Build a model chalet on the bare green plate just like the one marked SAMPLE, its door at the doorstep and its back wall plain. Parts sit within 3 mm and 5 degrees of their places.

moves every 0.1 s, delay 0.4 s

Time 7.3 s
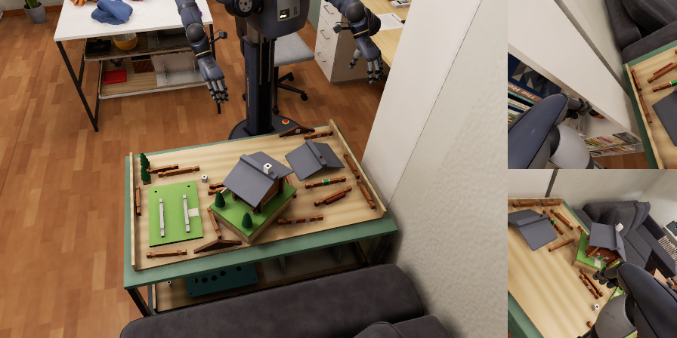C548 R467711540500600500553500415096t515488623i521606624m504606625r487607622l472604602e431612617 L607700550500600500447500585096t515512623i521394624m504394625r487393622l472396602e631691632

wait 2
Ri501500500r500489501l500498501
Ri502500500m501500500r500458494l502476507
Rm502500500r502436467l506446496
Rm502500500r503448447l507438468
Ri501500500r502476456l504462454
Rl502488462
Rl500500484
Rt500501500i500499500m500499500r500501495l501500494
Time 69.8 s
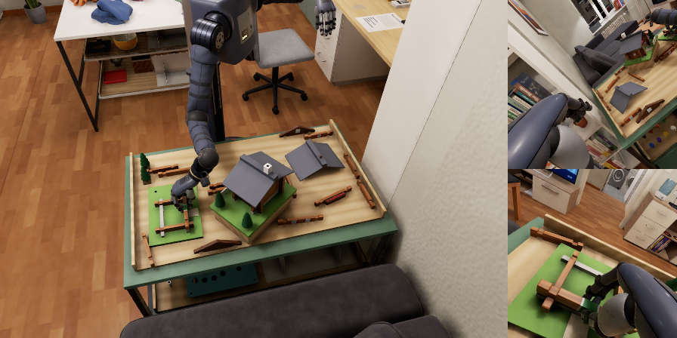C548 R438772446501598478401498485007t515535624i524557625m506558625r490542556l478542551e443744537 L576692625502597474493526596096t515512623i521394624m504394625r487393622l472396602e560695726

Rt501511496i499493497m500496498r500501500
R501499500t500504499i500498499m500498499
Rt500499500i500501500m500501500r500499500
R501498500t500498500i500502500m500502500r500499500
Rt500497500i500503500m500503500
R500497500t500496500i500504500m500504500
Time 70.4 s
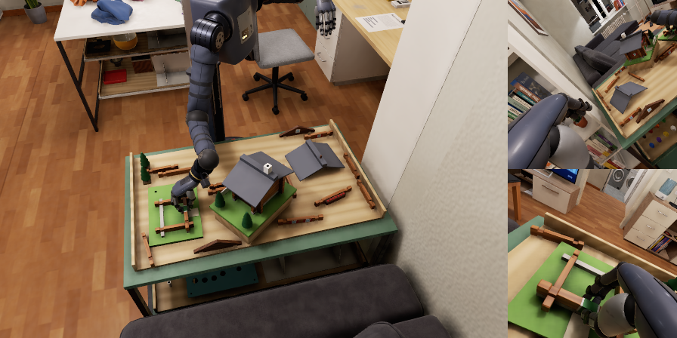C548 R438774446501598478401498485007t515535624i524557625m506558625r490542556l478542551e444744538 L577692625502597474493526596096t515512623i521394624m504394625r487393622l472396602e560695726

R500493500t500495500i500507500m500506500r500500503l500498504
R501487500500499500500r500499503l500499503
R506475497501494500500r500499507l501498506
R512464493502488500500t501499500l500500503e491492486
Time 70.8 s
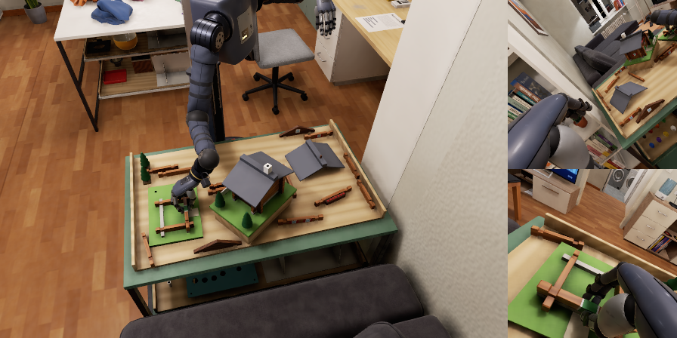C548 R438773446501598478401498485012t514533624i524559625m506560625r490542556l478542551e444744538 L576692625502597474493526596096t515512623i521394624m504394625r487393622l472396602e560695726

R521455488503483501500l500500503e491488478
R528450485504479502500r500500502l500500502e495485471
R534449484504477502500r500500502e500483468
R538451483503476502500r500500502e502481467
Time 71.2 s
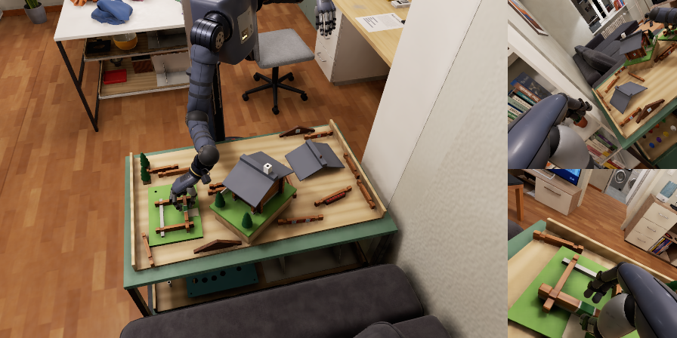C548 R439767445502598478402498481023t514528624i524566625m506566625r490541560l478540554e443743536 L576692625502597474493526596096t515512623i521394624m504394625r487393622l472396602e560695726

R541453484502475502500l500500501e505478467
R543454485502474502500e507477467
R545456487502472503500e508476469
R547460489501471503500e509476472
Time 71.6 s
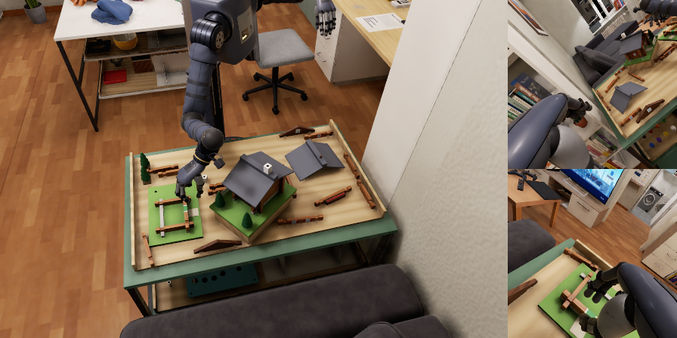C548 R451746440505599485412497453024t515528624i524566625m506566625r490540564l478540558e441737525 L576692625502597474493526596096t515512623i521394624m504394625r487393622l472396602e560695726

R548464493501470503500l501499501
R547469498501469503500
R546475502500468503500
R544480506500468503500
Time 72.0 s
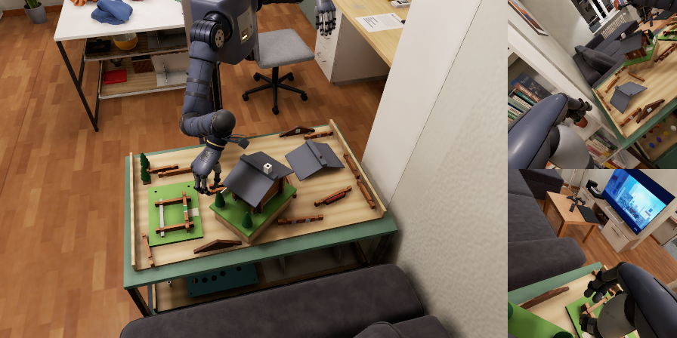C548 R469727433506599490436496423024t515528624i524566625m506566625r490540566l478540559e443727510 L576692625502597474493526596096t515512623i521394624m504394625r487393622l472396602e560695726

R542485510500469504500
R541490513499469505500
R540495517499469505500
R538499520499469505500
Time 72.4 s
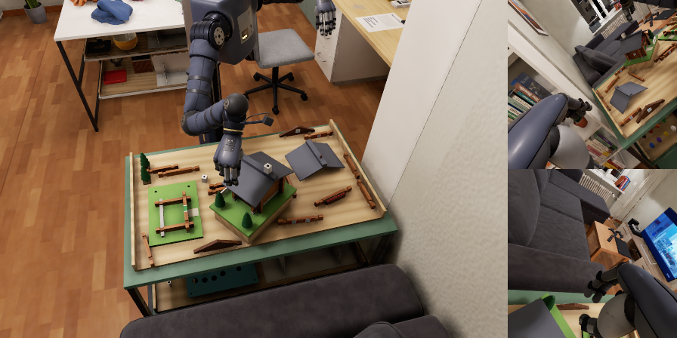C548 R487714432504600493472495404024t515528624i524566625m506566625r490540566l479539560e448718501 L577692625502597474493526596096t515512623i521394624m504394625r487393622l472396602e560695726

R535503523498470505500
R533506526498470506500
R530511530497469506500
R527514533496469506500
